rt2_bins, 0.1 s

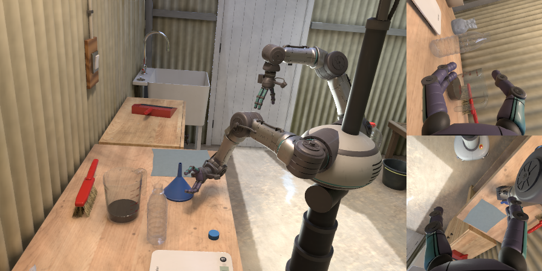R 275 9 349, 0 0 -100, 0 100 0, 83, tips 0 -50 96, 8 49 97, -8 49 97. L 335 313 121, -13 99 7, 30 -3 95, 48, tips 0 30 96, 8 -29 97, -8 -29 97. Camera -319 999 676, 61 -69 -38, -73 -68 8

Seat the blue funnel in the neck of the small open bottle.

0 128 128 128 128 128 128 0 128 128 128 128 128 128 128 128 128 132 121 124 125 149 123 108 128 128 128 128 128 128 128 128 128
